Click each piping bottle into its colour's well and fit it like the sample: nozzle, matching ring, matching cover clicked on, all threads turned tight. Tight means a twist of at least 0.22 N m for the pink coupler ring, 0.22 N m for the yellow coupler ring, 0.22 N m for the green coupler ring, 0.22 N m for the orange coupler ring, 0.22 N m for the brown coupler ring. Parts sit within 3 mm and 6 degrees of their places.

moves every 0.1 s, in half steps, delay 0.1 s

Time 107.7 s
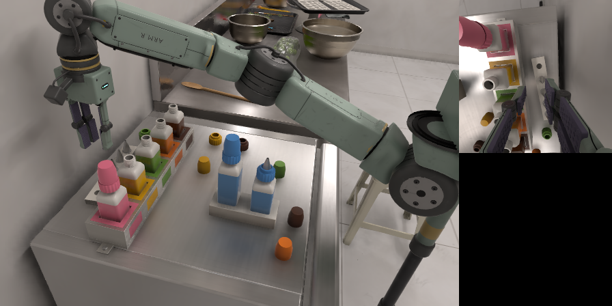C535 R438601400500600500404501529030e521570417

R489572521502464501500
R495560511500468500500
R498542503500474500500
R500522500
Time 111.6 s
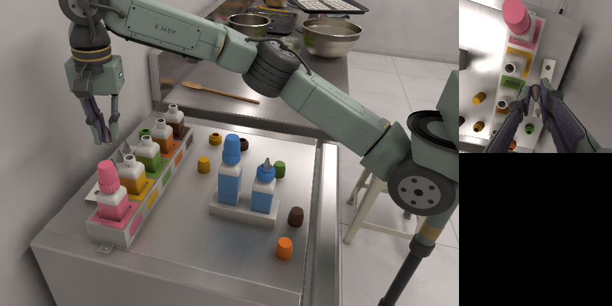C535 R448590395500600501400500497015e526565422

R550484465498496499500
R534498476499496497500
R515504488
R505504496
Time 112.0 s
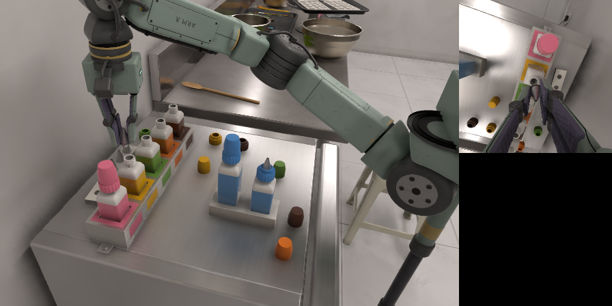C535 R456588389500600500400500495015e529564426

hold
hold
R502516501
R502530501
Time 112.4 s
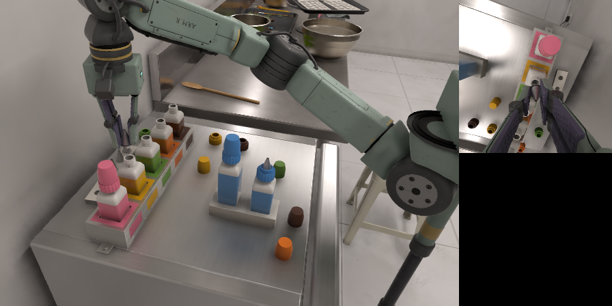C535 R456590389500600500400500495015e530565427

R500532500
R501526498
R500520500
R500516500
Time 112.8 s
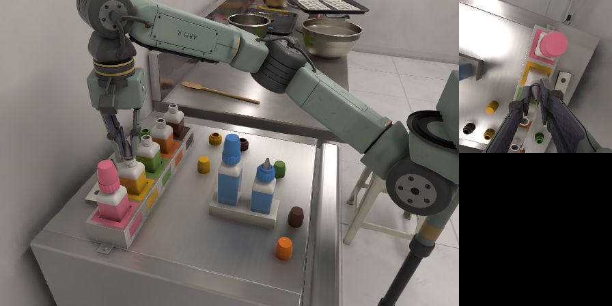C535 R456596389500600500400500495015e530568429

hold
hold
hold
R500502500500500500512
hold
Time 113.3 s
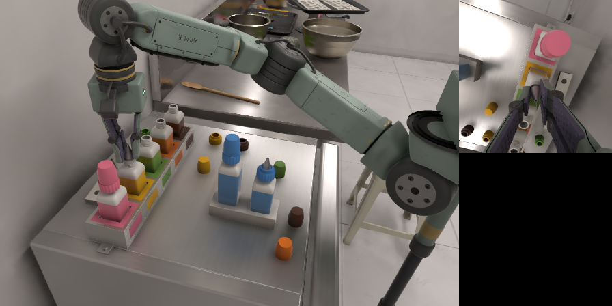C535 R456597389500600500400500495015e530568429

hold
hold
hold
hold
